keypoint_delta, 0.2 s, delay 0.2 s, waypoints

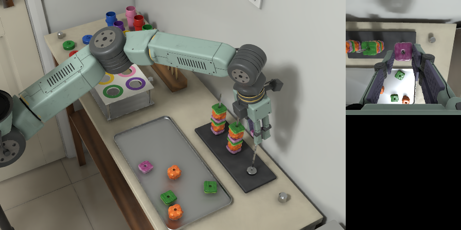R 211 857 812, 22 97 12, 49 0 -87, 33. Base. Camera 1049, 0 70 71, 100 1 0

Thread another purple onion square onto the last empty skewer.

R500528501502500496498500504 B500500500
